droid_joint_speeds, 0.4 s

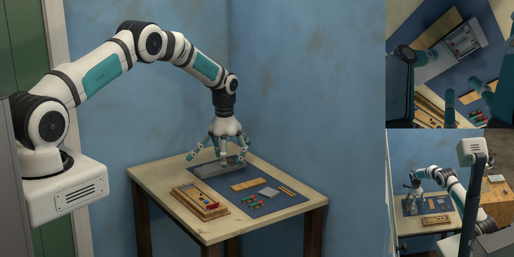R joints -8 67 59 0 54 113, 749 99 54, 0 0 -100, -27 -96 -1, 67, tips 0 -42 147, 113 -37 129, 24 34 147, -24 34 146, -113 -36 129. Torso joints 740. Camera -486 -1097 828, 63 69 -36, 72 -69 -4

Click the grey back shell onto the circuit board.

[-0.06, 0.01, -0.01, 0.00, 0.00, 0.09, 0.57, 0.000, 0.000, 0.000, 0.000, 0.000, 0.000, 0.000, 0.000, 0.000, 0.000, 0.000, 0.000, 0.000, 0.000, 0.000, 0.000]
